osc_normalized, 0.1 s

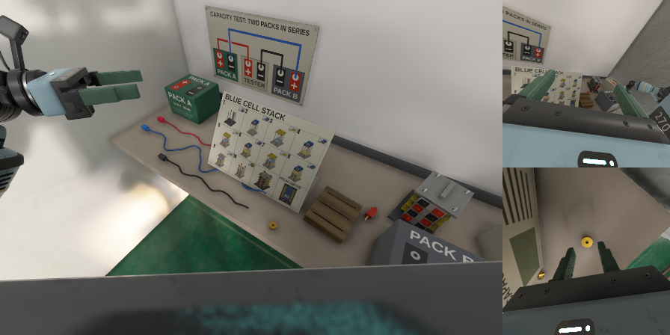R 42 -724 59, 1 0 -100, -99 -11 -2, 42. L 455 192 455, 32 -94 -7, -92 -33 23, 110. Base. Camera 96 -3 635, 66 -2 -75, -4 -100 0

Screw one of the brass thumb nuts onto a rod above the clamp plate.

[0.002, -0.001, -0.007, 0.006, 0.000, -0.011, 0.23, 0.000, 0.000, 0.000, 0.000, 0.000, 0.000, -1.00, 0.000, 0.000, 0.000]
